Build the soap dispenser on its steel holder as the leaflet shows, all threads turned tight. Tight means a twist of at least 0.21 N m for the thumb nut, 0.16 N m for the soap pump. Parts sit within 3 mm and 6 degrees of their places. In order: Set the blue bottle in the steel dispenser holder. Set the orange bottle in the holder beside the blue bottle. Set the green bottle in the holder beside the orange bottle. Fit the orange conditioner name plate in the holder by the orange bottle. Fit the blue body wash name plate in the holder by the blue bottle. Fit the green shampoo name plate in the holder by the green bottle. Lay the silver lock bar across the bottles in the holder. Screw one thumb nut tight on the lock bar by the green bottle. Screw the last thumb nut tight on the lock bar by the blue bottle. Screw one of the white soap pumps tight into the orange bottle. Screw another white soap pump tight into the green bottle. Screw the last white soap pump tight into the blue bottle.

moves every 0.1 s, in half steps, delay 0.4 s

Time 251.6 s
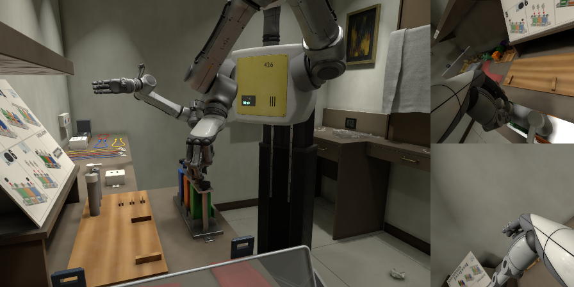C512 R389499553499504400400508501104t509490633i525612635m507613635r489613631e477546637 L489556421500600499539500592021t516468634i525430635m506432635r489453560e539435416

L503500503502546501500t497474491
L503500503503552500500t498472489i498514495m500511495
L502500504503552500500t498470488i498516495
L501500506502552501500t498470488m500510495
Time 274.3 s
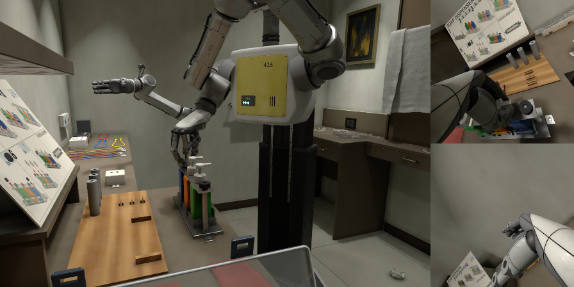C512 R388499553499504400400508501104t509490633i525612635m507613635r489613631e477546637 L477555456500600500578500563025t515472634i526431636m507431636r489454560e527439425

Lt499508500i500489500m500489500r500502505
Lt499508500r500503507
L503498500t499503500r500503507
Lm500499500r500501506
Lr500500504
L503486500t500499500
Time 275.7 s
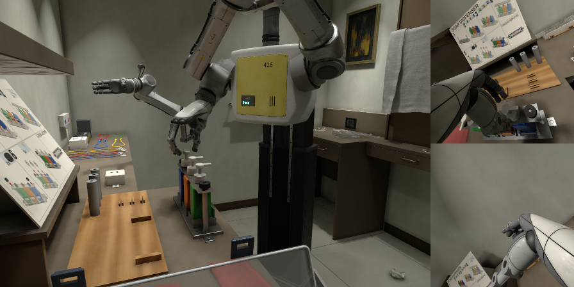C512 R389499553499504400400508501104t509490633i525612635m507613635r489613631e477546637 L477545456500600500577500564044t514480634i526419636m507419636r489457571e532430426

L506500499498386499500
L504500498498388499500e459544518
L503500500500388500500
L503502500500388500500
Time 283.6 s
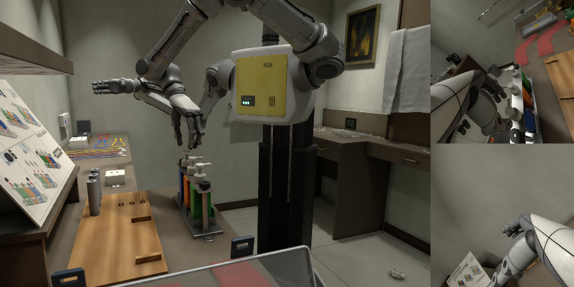C512 R388499552499504400400508501104t509490633i525612635m507613635r489613631e477545637 L477544457500600499422500562044t514480634i525419636m507419635r489456571e514437445

L504500498500392500500
L504500498502392501500e545512436
L504500498502392501500
L504500498502390501500
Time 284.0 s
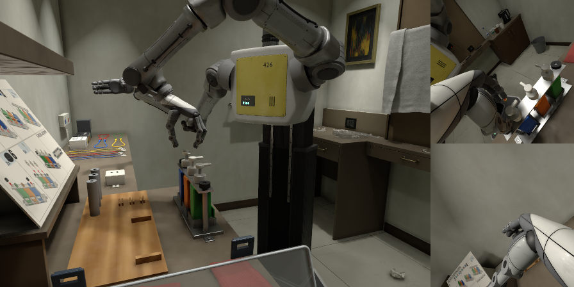C512 R388499552499504400400508501104t509490633i525612635m507613635r489613631e477546637 L477544457500600500401500489044t514480634i525419636m507419635r489456571e516448432

L504500498502390501500e571488440
L506500499502390501500
L506498499500392503500
L506498499500392503500
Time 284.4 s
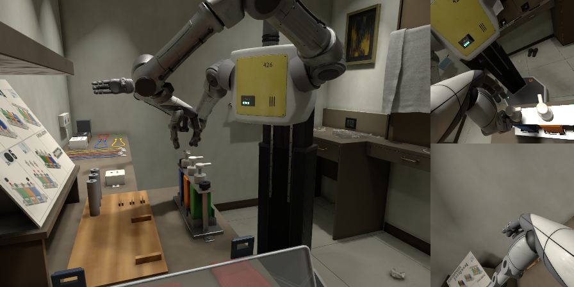C512 R388499553499504400400508501104t509490633i525612635m507613635r489613631e477546637 L477544457501600499436500423044t514480634i525419636m507419635r489456571e525449420

L503498500500392503500
L503500500500390503500
L504500501500390503500
L504498501500392503500
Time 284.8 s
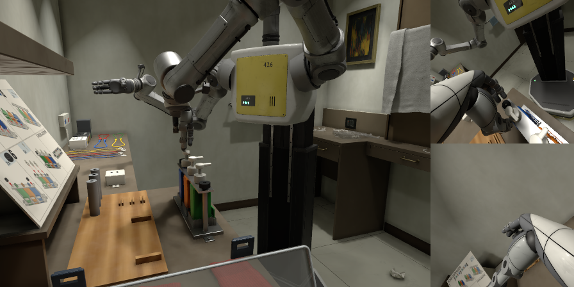C512 R389499552499504400400508501104t509490633i525612635m507613635r489613631e477546637 L477544457501600499518499402044t514480634i525419636m507419635r489456571e544444408

L504498501500392503500e509476510
L504498501499392502500
L506500499497392500500
L506502499496398502500e442482545
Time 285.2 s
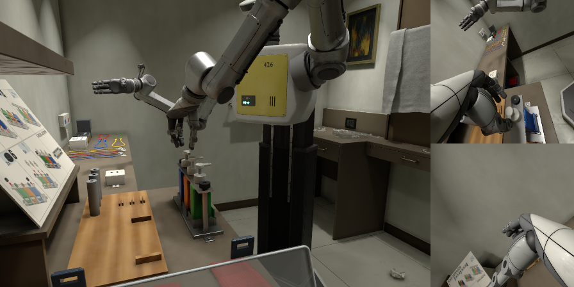C512 R389499553499504400400508501104t509490633i525612635m507613635r489613631e477546637 L477544457501600500576499435044t514480634i525419636m507419635r489456571e552439406

L506520499496434502500
L503540500
L503550497499496502500
L503544497e476544491
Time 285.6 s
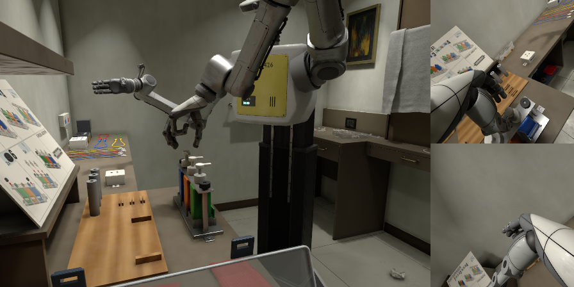C512 R389499553499504400400508501104t509490633i525612635m507613635r489613631e477546637 L477544456501600501600499506044t514480634i525419636m507419635r489456571e550434410

L504530501
L503518505
L503508503
hold
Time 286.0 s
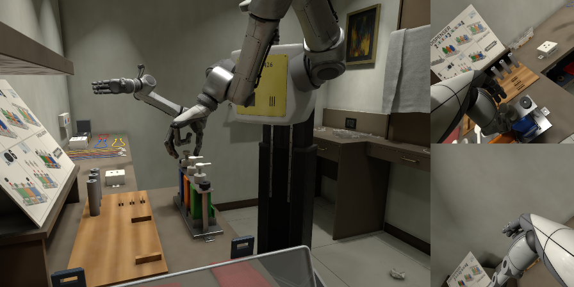C512 R388499552499504400400508501104t509490633i525612635m507613635r489613631e477546637 L477553456500600500596500526044t514480634i525419636m507419635r489456571e541441411

hold
hold
L504498501t500498500i500502500m500502500
Lt501495500i500506500m500505500
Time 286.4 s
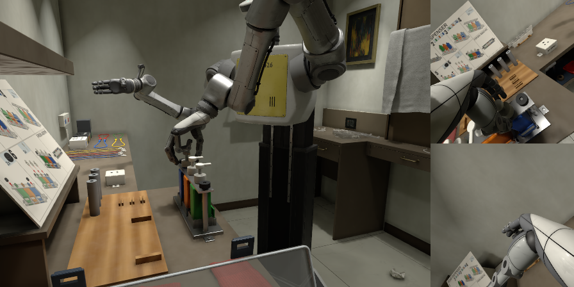C512 R388499553499504400400508501104t509490633i525612635m507613635r489613631e477546637 L477556456500600500597500526044t514480634i525419636m507419635r489456571e539444411

Lt501492500i500509500m500509500
L504498501t502490500
Lt501497500i500506500m500505500
L503498500500506500500i500505500m500504500
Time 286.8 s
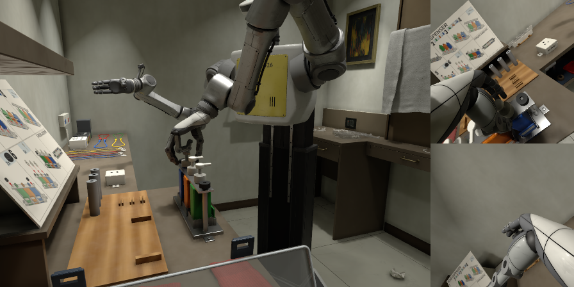C512 R388499553499504400400508501104t509490633i525612635m507613635r489613631e477546637 L477556456500600500597500526040t514478634i525421636m506422635r489456571e539444411

L503498500500544500500t501490497i499506498m500506498r500500499
L503498500500584500500t503471490i498512495m500512494r500500497e550510461
L504500498500606500500t505459482i497518493m499518491
L504498498502612501500t504461483i498516494m499517492r500500497
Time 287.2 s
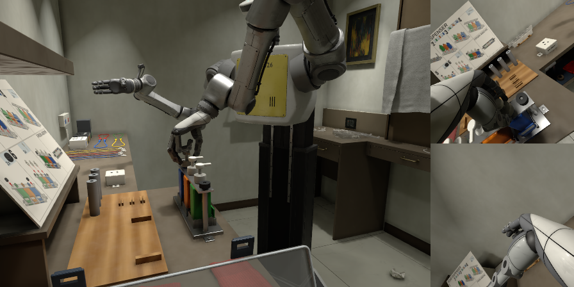C512 R388499553499504400400508501104t509490633i525612635m507613635r489613631e477546637 L477556456500600500597500525027t515472634i526429636m506429636r489456571e540444410

L503498497502612501500t504462483i498518494m499518492r500500497
L503500497500612500500t504464485r500500497
L503500497501612498500t503467487i498516495m501516493r500500497
L501500498501612498500t502471489i497514495m501515494r500499497e455538510
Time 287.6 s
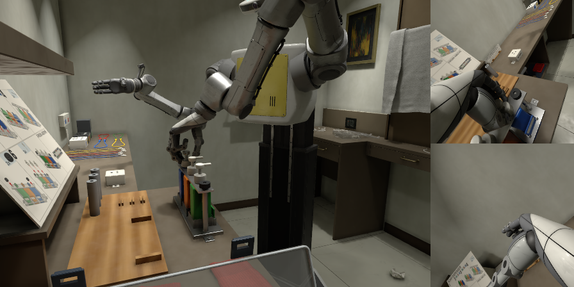C512 R389499552499504400400508501104t509490633i525612635m507613635r489613631e477546637 L477556457500600499595500469021t515469633i525431635m506431635r489456568e547446405

L503500497501612498500t502475491i498512496m501513495r500499497
L503500497500612500500t501478493i498510497m500511496r500499497
L501500498500612500500t501481494i498510497m500510496
L501500498498610499500t501482495i498509498r500499498
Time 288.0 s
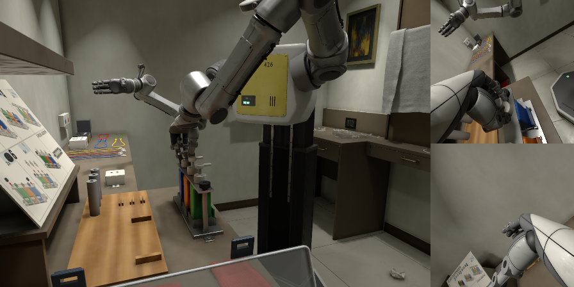C512 R388499553499504400400508501104t509490633i525612635m507613635r489613631e477546637 L477556456500600500535500406021t516468633i526431635m507430635r489456564e545453403

L501500498498612499500t501483495
L501500498498612499500t501480494i498510497m499511496r500499499e420508574
L501500498498612499500t501480494
L501500498497612500500t501480494
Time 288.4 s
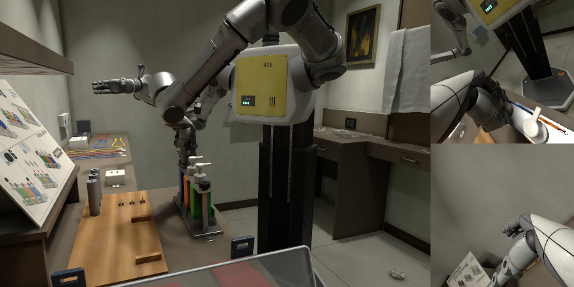C512 R388499553499504400400508501104t509490633i525612635m507613635r489613631e477546637 L477556456499600501467500406022t515469633i526431635m507430635r489455561e535458408

L501500498497612500500t501480494
L501500498497610500500t501479493m500512495e457478571
L503500500497610500500t501479493i499511497
L503500500497610500500t501479493
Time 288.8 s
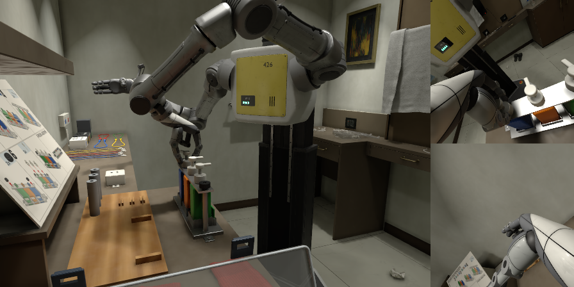C512 R388499553499504400400508501104t509490633i525612635m507613635r489613631e477545637 L477556456500600501410500457022t515469634i525431635m506430635r489454560e520460421

L501500498497610500500t501478493
L501500498497602500500t501478493e494460542
L503500500498566499500t501478493i499509497m500511496
L503498500500526500500t501478493
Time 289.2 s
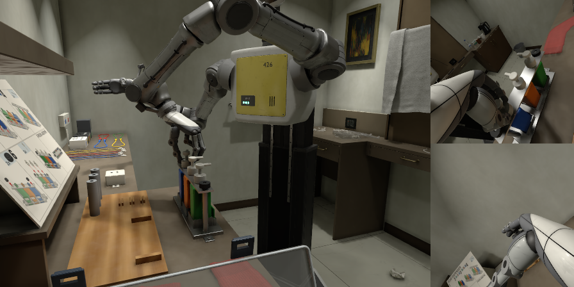C512 R388499553499504400400508501104t509490633i525612635m507613635r489613631e477545637 L477556456500600501406499534022t515469634i525431635m506430635r489454560e512455433

L501500498500504500500t501479493m500510496
Lt500479493
L503498500499502502500t501475491i498510497m500512495
L503500500499518502500t503464485i497516494m500517492
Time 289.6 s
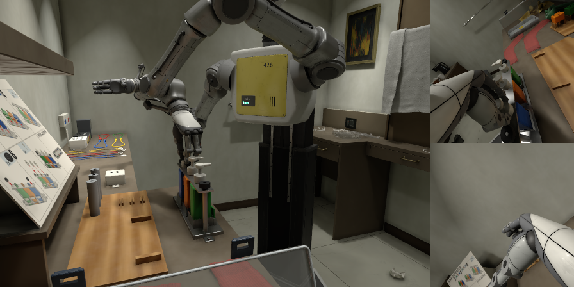C512 R389499553499504400400508501104t509490633i525612635m507613635r489613631e477546637 L477556456500600500441500581022t515469634i526432635m506430635r489454560e511448441

L501500498500536500500t503463484m499518492
L501498498500546500500t503462484i497518494m499519492
L503498500500550500500t503462484
L503500500500550500500t503463484
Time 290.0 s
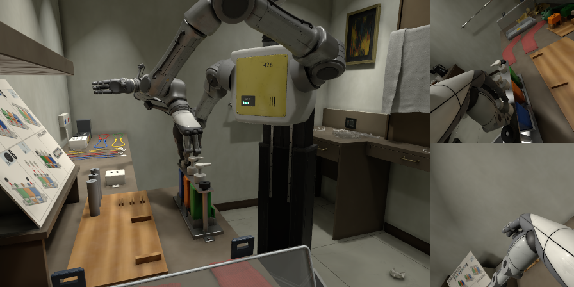C512 R388499553499504400400508501104t509490633i525612635m507613635r489613631e477546637 L477556456500600500446500584022t515469634i526432635m507431635r489454560e511447441

L503500500500548500500t503465486i498517494m500517492
L503500500500532500500t502468488i499515495m500516493
Lt501470489i499514495m500514494
Lt501472490i498513496
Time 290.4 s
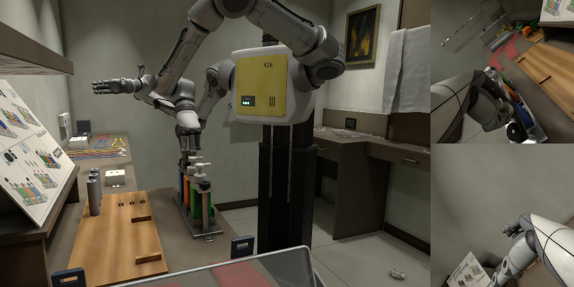C512 R388499553499504400400508501104t509490633i525612635m507613635r489613631e477546637 L477556456501600500477500597021t515469634i525432635m506431635r489454560e512443442

Lt501473491i498512496m500512495
L501500498500504503500t501475491i498511496
L503500500502520501500t500476492m501511496e502488507
L503500500500538500500t500475492
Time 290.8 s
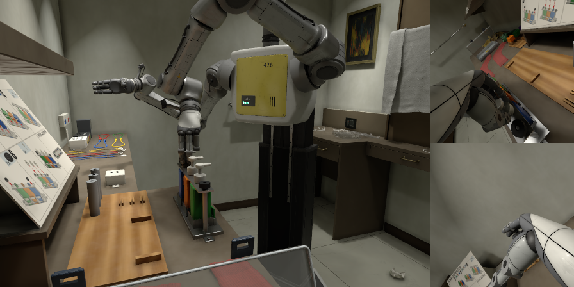C512 R389499553499504400400508501104t509490633i525612635m507613635r489613631e477546637 L477556456501600500491500600021t515469634i526432635m506432635r489454560e513442442

L501500498500548500500t501471490i498513496m500513495
L501500498500550500500t501470489i498514495m500514494
L501500498502552501500t501470489m500513494
L501500498500548503500t501471489
L499500502500532503500t501470489m501511495
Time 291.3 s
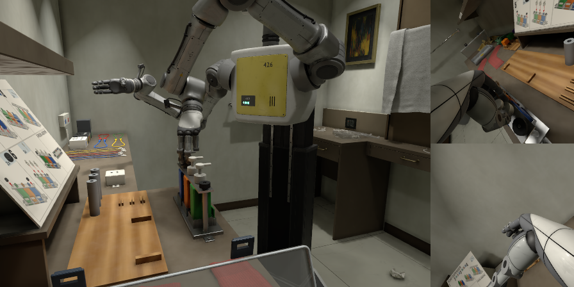C512 R389499553499504400400508501104t509490633i525612635m507613635r489613631e477545637 L477556456500600500504500600022t515469634i526431635m506432635r489454560e514439443

Lt501470489i497515495
L496500502500504500500t501470489i497516495
Lt501470489
Lt501470489
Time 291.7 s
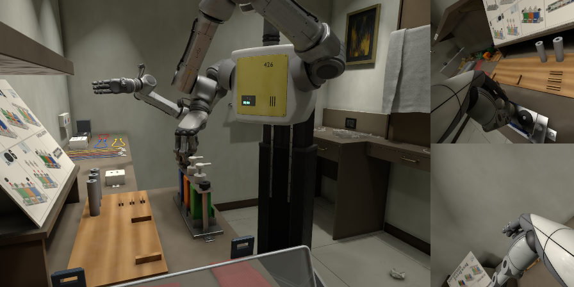C512 R389499552499504400400508501104t509490633i525612635m507613635r489613631e477546637 L478556456500600500541500591021t515469634i526431635m506434634r489454560e517435441

L496500502502504501500t501470489
L496500502502516501500t501471490m500510496
L497500503502532501500t501471489
L497500503500540503500t500471489
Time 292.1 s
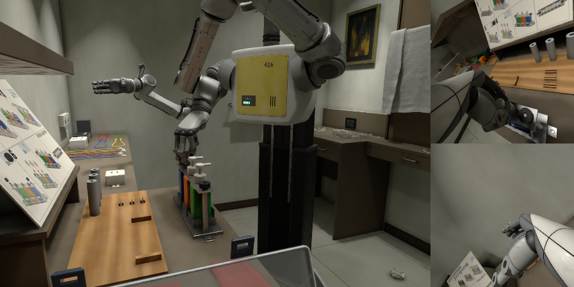C512 R389499552499504400400508501104t509490633i525612635m507613635r489613631e477546637 L478556456501600500543500590021t515469634i525430635m506434635r489454560e518435441

L497500503500540503500t500471490m500509496
L496500505500528500500t500473491m501507497
Lt500473491
Lt499474491
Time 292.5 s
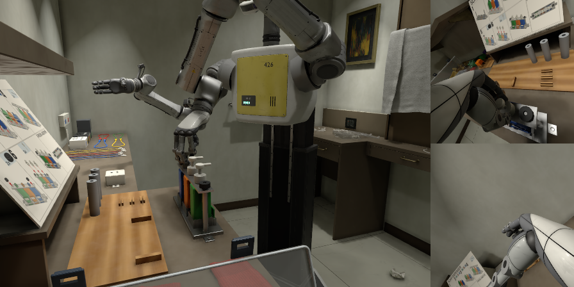C512 R389499552499504400400508501104t509490633i525612635m507613635r489613631e477546637 L478556456501600500556500583020t515469634i525430635m506435634r489454560e520434439

Lt499474491i499517495
Lt499480494i499512497m501505498
Lt500493498i499504499m500502499
Lt500501500i499500500m500499500
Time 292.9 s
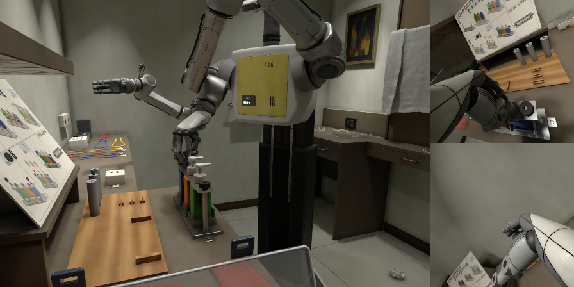C512 R389499553499504400400508501104t509490633i525612635m507613635r489613631e477546637 L478556456501600499567500574020t515469634i525429636m505435634r489454560e520433438

Li500499500
Li500499500
Lt500499500i500498500m500500499
Lt500501500i500497500m500498500
Lt499505500i500494500m500491500r500501503
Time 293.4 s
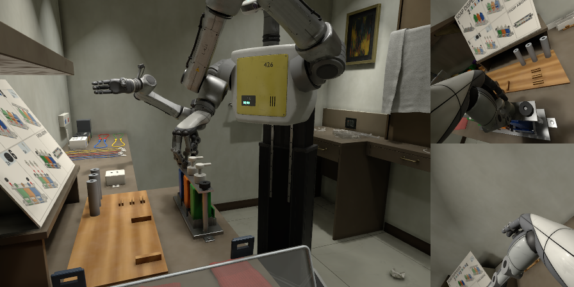C512 R388499553499504400400508501104t509490633i525612635m507613635r489613631e477546637 L477556456501600499568500574024t515471634i525429636m505433635r489454560e520433438

Lt499509499i500492499m501485500r500501506
Lt499507500r500501506
Lt500503500i501497500m501495501r500501506
Lr500501505
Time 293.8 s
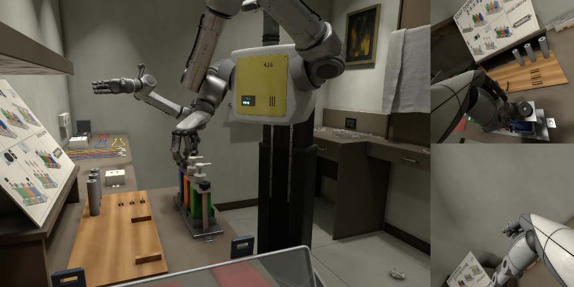C512 R388499553499504400400508501104t509490633i525612635m507613635r489613631e477546637 L477556456500600500569500573030t515474634i525425636m505429635r489454561e521433438

Lt500499500r500501504
L503498500
hold
hold
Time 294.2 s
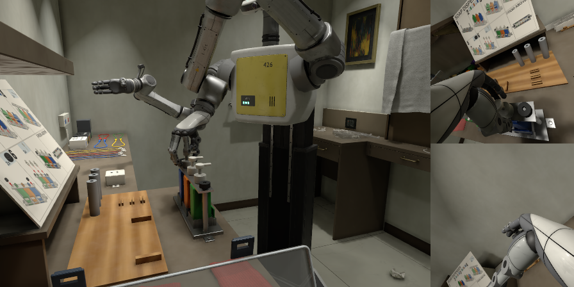C512 R388499553499504400400508501104t509490633i525612635m507613635r489613631e477546637 L477556456500600500568500573045t514480634i526419636m506418635r489456569e521433438

Le504512483
Le514538446
Le522562417
Le526578410
L503500500e526586415
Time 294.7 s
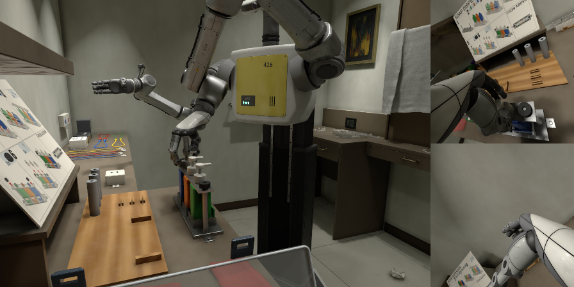C512 R388499553499504400400508501104t509490633i525612635m507613635r489613631e477546637 L477556456500600500568500573044t514479634i526419636m506419636r489456571e521433438

Le526590425
Le526596431
Le527602439
Le528604448
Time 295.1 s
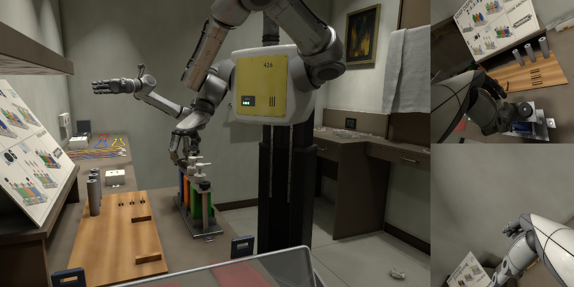C512 R389499552499504400400508501104t509490633i525612635m507613635r489613631e477546637 L477556456501600500568500573044t514479634i526419636m506419636r489456571e525444424

L502492501e522582464
L495472506e510530485
L493456512
L490448515
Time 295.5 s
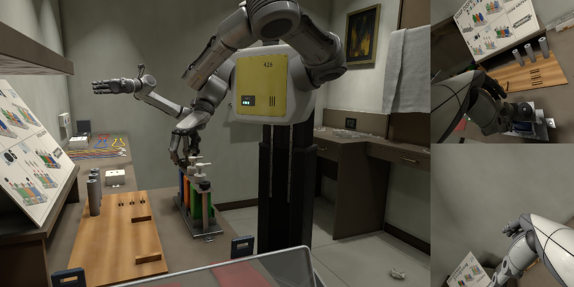C512 R388499553499504400400508501104t509490633i525612635m507613635r489613631e477546637 L477556456501600500568500573044t514479634i526419636m506419636r489456571e532468407

L495446506499502504500
L512448486495506509500
L532452464491514514500
L549456444488518521500
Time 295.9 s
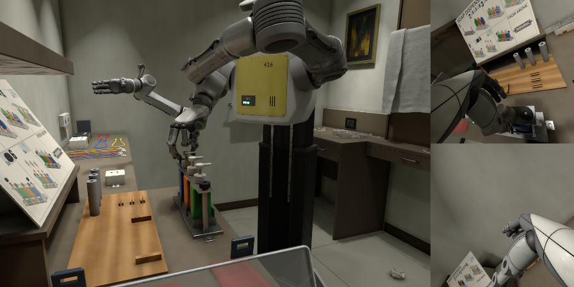C512 R388499553499504400400508501104t509490633i525612635m507613635r489613631e477546637 L475549458500600500568500573044t514479634i526419636m506419636r489456571e533469406

L558460434486520523500
L560460431485522524500
L559460432484522523500
L560462431484522523500
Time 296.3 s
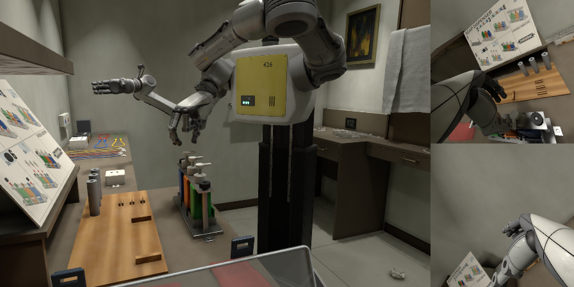C512 R388499552499504400400508501104t509490633i525612635m507613635r489613631e477546637 L478540453493600495573508568044t514479634i526419636m506419636r489456571e539463403

L551468441488520521500e641502474
L535478464493512515500e604532478
L518488481496506507500e566558480
L504494495496506505500e546610476
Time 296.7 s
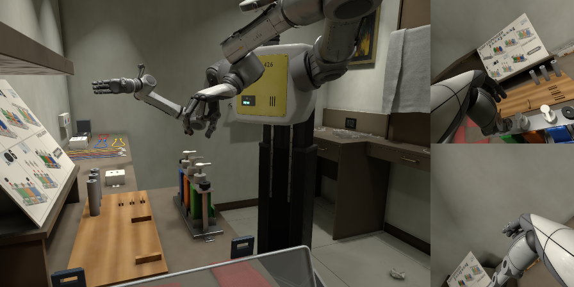C512 R388499553499504400400508501104t509490633i525612635m507613635r489613631e477546637 L491531437473595486580530552044t514479634i526419636m506419636r489456571e572456392

L503494497496506505500e552668475
L516494484498504506500e566690490
L522494477498502506500e566664503
L519492480498502506500e549626513
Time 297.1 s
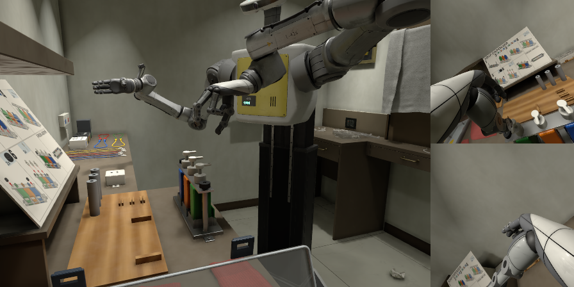C512 R388499553499504400400508501104t509490633i525612635m507613635r489613631e477546637 L495527432465592485581538545044t514479634i526419636m506419636r489456571e589467387

L514494486498502506500e536596517
L512494486498504506500e534570518
L513492485496506507500e543550517
L528484466493510512500e587528523
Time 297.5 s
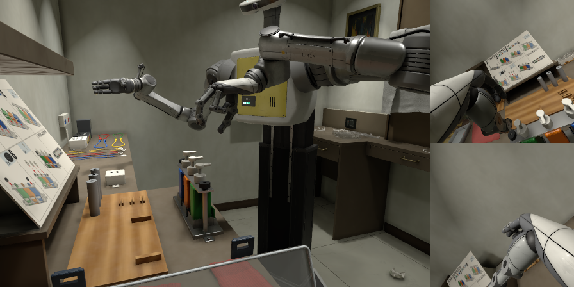C512 R389499552499504400400508501104t509490633i525612635m507613635r489613631e476546637 L497526429462591484581541542044t514479634i526419636m506419636r489456571e599494386

L545474449490514518500e634490533
L548472449489516519500
L538476461490512515500
L519488480495508509500
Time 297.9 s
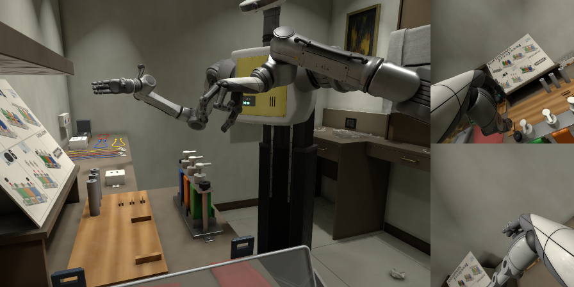C512 R388499553499504400400508501104t509490633i525612635m507613635r489613631e477546637 L499524425458589483580546538044t514479634i526419636m506419636r489456571e607509389

hold
hold
hold
hold
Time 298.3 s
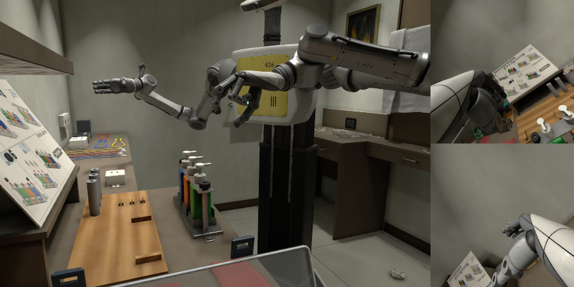C512 R389499553499504400400508501104t509490633i525612635m507613635r489613631e477546637 L507519416446582481578557526044t514479634i526419636m506419636r489456571e634502397

hold
L503498500
hold
hold
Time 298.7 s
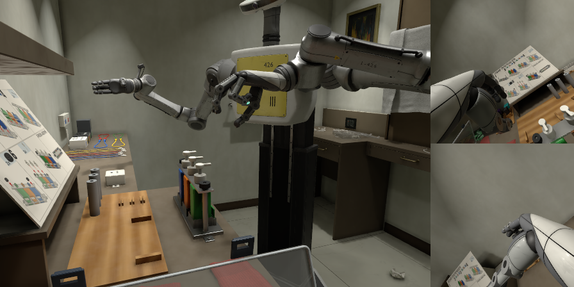C512 R388499552499504400400508501104t509490633i525612635m507613635r489613631e476546637 L507519415446582482578557526044t514479634i526419636m506419636r489456571e634502397

hold
hold
hold
hold
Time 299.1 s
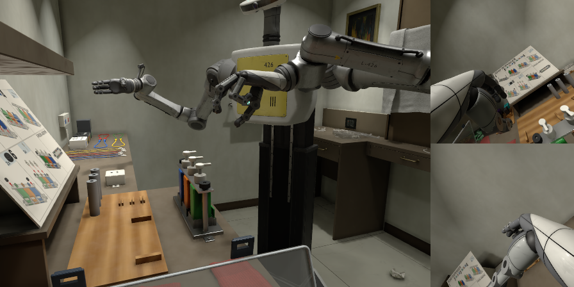C512 R389499552499504400400508501104t509490633i525612635m507613635r489613631e476546637 L507519415446582482578557526044t514479634i526419636m506419636r489456571e634502397

hold
hold
hold
hold
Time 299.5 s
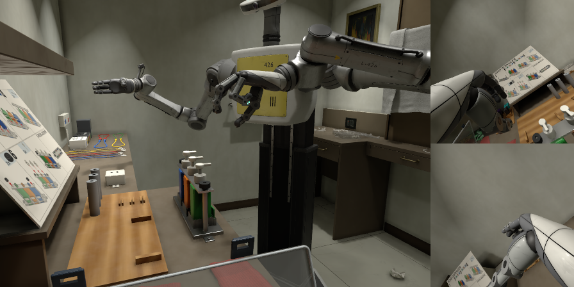C512 R389499552499504400400508501104t509490633i525612635m507613635r489613631e477546637 L507519415446582482578557526044t514479634i526419636m506419636r489456571e634502397

done
